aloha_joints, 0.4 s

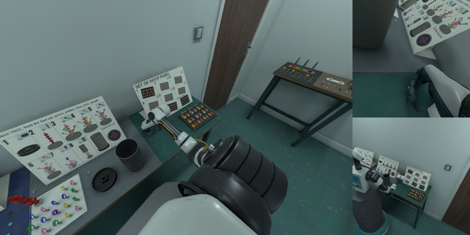R joints 14 22 92 47 -78 -43, 486 -289 -1, 0 0 -100, 71 70 0, 0, tips 18 40 106, 19 54 108, 6 43 69, -10 41 62, -22 40 56. Torso joints 412. Base. Head -48 47. Camera 48 -64 664, 45 -51 -74, -75 -66 0
[0.248, 0.389, 1.612, 0.826, -1.366, -0.745, 0.00, 0.018, 0.040, 0.106, 0.019, 0.054, 0.108, 0.006, 0.043, 0.069, -0.010, 0.041, 0.062, -0.022, 0.040, 0.056, 0.412, 0.000, 0.000, 0.000, -0.846, 0.819]

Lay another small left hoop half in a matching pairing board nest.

[0.258, 0.486, 1.559, 1.018, -1.441, -0.968, 0.00, 0.018, 0.041, 0.106, 0.019, 0.052, 0.107, 0.006, 0.043, 0.070, -0.010, 0.040, 0.062, -0.021, 0.040, 0.056, 0.412, 0.000, 0.000, 0.000, -0.845, 0.819]
